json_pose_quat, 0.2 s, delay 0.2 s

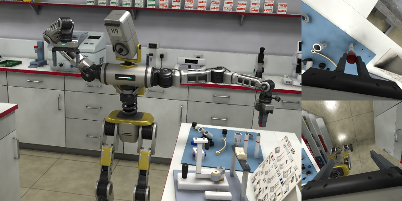R 302 -269 482, 0 0 -100, 0 -100 0, 110. L 143 766 205, 0 0 -100, 94 34 0, 29. Base. Camera 2067 442 846, -95 -14 -28, -16 99 4
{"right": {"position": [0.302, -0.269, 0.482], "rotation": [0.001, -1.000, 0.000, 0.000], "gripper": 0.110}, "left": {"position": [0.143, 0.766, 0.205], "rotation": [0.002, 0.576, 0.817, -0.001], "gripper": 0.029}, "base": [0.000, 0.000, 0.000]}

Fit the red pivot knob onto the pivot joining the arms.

{"right": {"position": [0.301, -0.269, 0.483]}, "left": {"position": [0.142, 0.766, 0.205], "gripper": 0.019}, "base": [0.091, 0.001, 0.007]}
